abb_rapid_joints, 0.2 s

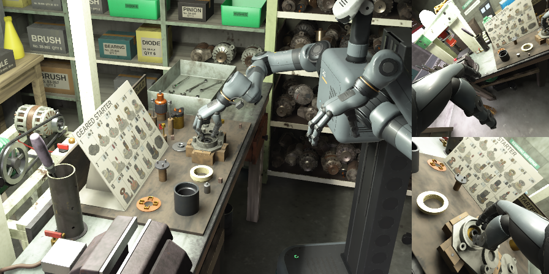R joints 47 56 -57 129 32 -85 76, 535 -93 902, 3 -1 -100, 100 1 3, 23, tips 17 27 123, 25 67 125, 6 66 124, -13 41 65. L joints -40 65 101 139 114 -107 23, 249 422 1176, 0 1 -100, -100 0 0, 96, tips 17 13 122, 29 -106 123, 6 -107 125, -18 -107 121. Torso joints 589. Base. Camera 677 1584 1848, -7 -87 -49, -100 8 -1
T_ROB_R: MoveAbsJ [46.7,55.9,-57.0,128.7,31.7,-85.1,75.8], vmax, fine, tool0;
T_ROB_R: g_MoveTo 22.7;
T_ROB_R: Set_thumb [17.1,27.0,123.1];
T_ROB_R: Set_index [25.3,66.5,124.6];
T_ROB_R: Set_middle [5.6,65.9,124.3];
T_ROB_R: Set_ring [-13.2,40.6,64.5];
T_ROB_L: MoveAbsJ [-39.5,65.5,100.5,139.3,113.7,-106.7,23.0], vmax, fine, tool0;
T_ROB_L: g_MoveTo 96.0;
T_ROB_L: Set_thumb [16.9,12.7,122.0];
T_ROB_L: Set_index [29.1,-106.0,123.5];
T_ROB_L: Set_middle [5.6,-106.9,124.6];
T_ROB_L: Set_ring [-18.0,-107.0,121.0];
Set_torso [589.3];
Set_base [0.0,0.0,0.0];

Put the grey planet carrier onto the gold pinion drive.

T_ROB_R: MoveAbsJ [46.7,56.0,-56.8,128.9,31.9,-85.2,75.7], vmax, fine, tool0;
T_ROB_R: g_MoveTo 22.6;
T_ROB_R: Set_thumb [17.2,26.8,123.0];
T_ROB_R: Set_index [24.9,66.9,124.6];
T_ROB_R: Set_middle [5.6,65.8,124.3];
T_ROB_R: Set_ring [-13.2,40.8,66.3];
